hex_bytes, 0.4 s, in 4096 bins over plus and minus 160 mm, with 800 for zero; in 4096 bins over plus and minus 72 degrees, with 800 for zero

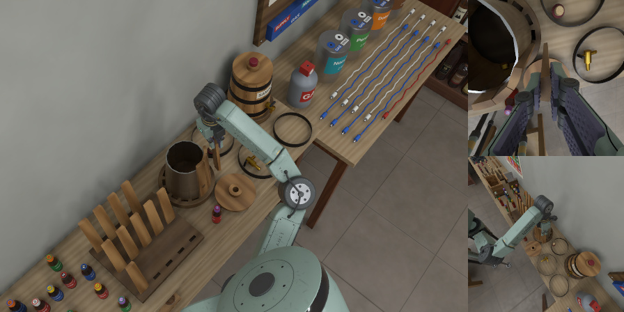R 10 1283 794, 8 100 4, 82 -9 57, 10. Base. Camera 1496, 5 86 50, 100 -6 0

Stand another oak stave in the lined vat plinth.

9357E78208118047E3FFF800800800
